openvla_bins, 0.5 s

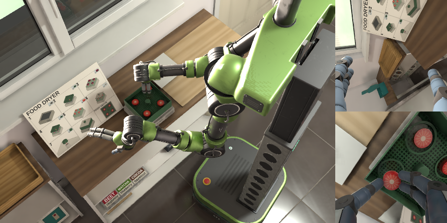R -99 -125 1931, 4 49 87, -5 87 -49, 25, tips 0 -21 145, 12 21 146, -12 21 146. L -265 128 1596, -79 11 60, 53 61 59, 126, tips 0 75 145, 12 -74 147, -12 -74 147. Camera 1763, -5 -49 -87

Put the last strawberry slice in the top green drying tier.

129 138 145 128 128 128 21 128 128 128 128 128 128 128 128 128 128 128 128 128 128 128 255 128 128 128 128 128 128 128 128 128
